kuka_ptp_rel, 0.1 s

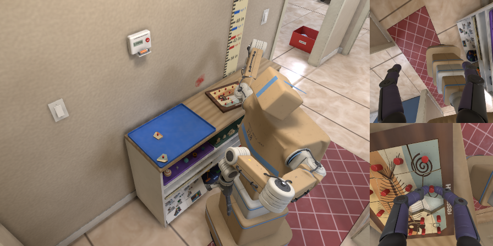R joints 46 141 -136 101 -9 23 -36, -174 -623 37, 0 0 -100, 3 100 0, 8, tips 0 -12 146, 0 12 146. L joints 118 25 -97 112 -83 22 -93, 366 161 182, 1 0 -100, 0 -100 0, 126, tips 0 75 146, 0 -74 147. Torso joints 417. Base. Camera 740 697 1286, -24 -67 -70, -95 32 1

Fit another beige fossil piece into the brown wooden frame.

R: PTP_REL {A1 -0.81, A2 0.51, A3 0.58, A4 0.33, A5 -0.04, A6 0.48, A7 0.03}
R: GRIP(14.0)
R: SET_thumb({thumb_x 0.0, thumb_y -2.4, thumb_z 0.1})
R: SET_index({index_x 0.0, index_y 2.6, index_z 0.1})
